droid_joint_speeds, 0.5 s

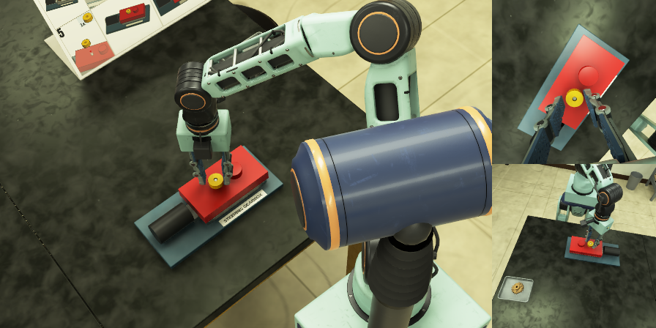R joints 41 38 71 114 -43 60 -90, 446 100 99, 0 0 -100, -64 -77 0, 39. Torso joints 397. Base. Camera -291 432 1295, 49 -27 -83, -59 -80 -9

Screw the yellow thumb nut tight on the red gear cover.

[0.12, 0.36, 0.34, 0.00, -0.36, 0.29, -1.70, 0.72, 0.001, 0.000, 0.000, 0.000]
